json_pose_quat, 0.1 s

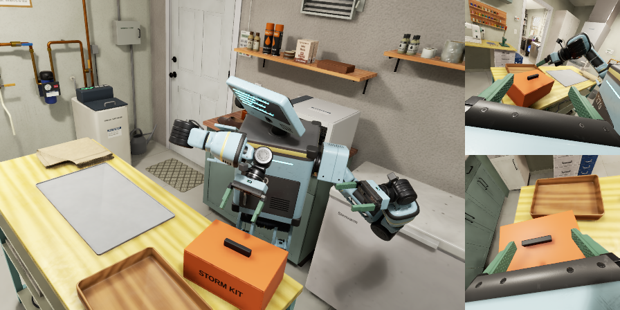R 467 -56 1232, 70 -18 -69, -25 -97 0, 110. L 338 287 1305, 41 -91 -8, -91 -42 4, 110. Base. Camera 1329 104 1890, -87 -20 -45, -27 96 9
{"right": {"position": [0.467, -0.056, 1.232], "rotation": [0.050, 0.913, -0.117, 0.388], "gripper": 0.110}, "left": {"position": [0.338, 0.287, 1.305], "rotation": [0.378, 0.625, -0.385, 0.565], "gripper": 0.110}, "base": [0.000, 0.000, 0.000]}

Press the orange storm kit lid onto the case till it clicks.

{"right": {"position": [0.453, -0.063, 1.238], "rotation": [0.051, 0.913, -0.118, 0.387]}, "left": {"position": [0.339, 0.287, 1.304], "rotation": [0.378, 0.625, -0.385, 0.564]}}
